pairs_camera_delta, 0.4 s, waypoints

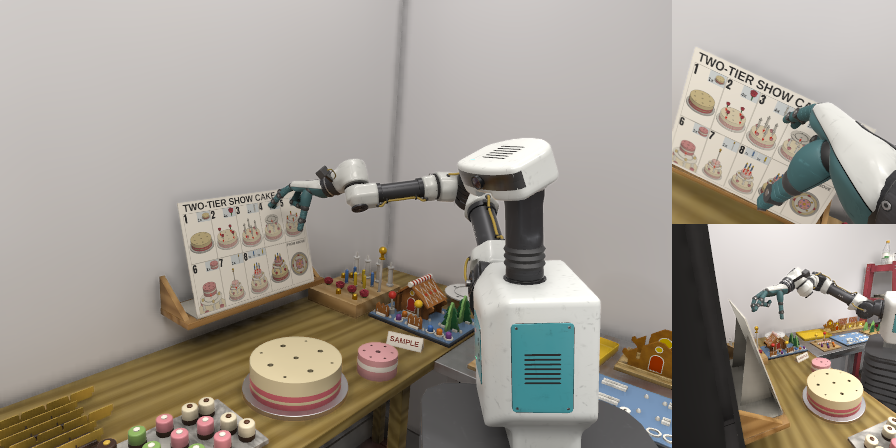R -136 -24 1383, -52 83 20, -69 -55 48, 96, tips 15 -12 123, 24 105 124, 6 106 125, -10 40 66, -21 39 60. Base. Camera 691, 4 -97 -25

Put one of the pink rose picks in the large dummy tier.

position x=+29 y=-28 z=+136 rotation rx=-12.2 ry=+18.8 rz=+20.9 thumb thumb_x=+0 thumb_y=+0 thumb_z=+0 index index_x=-1 index_y=+0 index_z=+0 ring ring_x=+0 ring_y=+0 ring_z=+0 little little_x=+1 little_y=+0 little_z=+1 | base forward=+0 left=+1 turn_left=+0.0
